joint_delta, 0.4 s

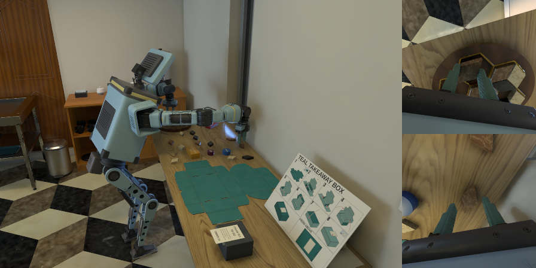R joints 120 40 -101 50 -82 86 77, 642 -422 48, -1 0 -100, 93 37 0, 52. L joints 108 54 -79 119 88 -97 -68, 437 244 63, 0 1 -100, 73 -68 -1, 35. Torso joints 411. Base. Camera -517 -1827 880, 47 79 -40, 86 -51 0

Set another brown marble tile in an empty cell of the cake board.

R475495500483498478508500 L479502491503477517500490
